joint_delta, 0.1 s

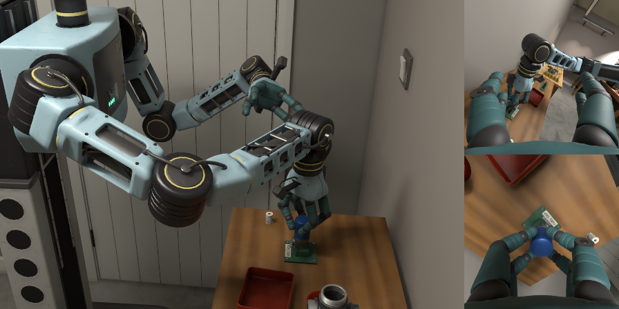R joints 65 25 -70 80 66 -94 -86, 529 -114 78, 0 0 -100, -72 70 0, 11, tips 19 -14 130, 19 13 130, -19 12 130, -19 -12 130. L joints 12 6 -5 115 82 -75 65, 467 11 273, 22 -97 -7, -87 -23 43, 112, tips 19 66 131, 19 -66 131, -19 -66 131, -19 66 131. Torso joints 663. Base. Camera 441 -991 720, -6 88 -48, 100 7 0

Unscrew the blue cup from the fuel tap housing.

R521506468501524516183489t500504498i500490496m500491496r500509497 L498500500500500500497500 T502 B500500500
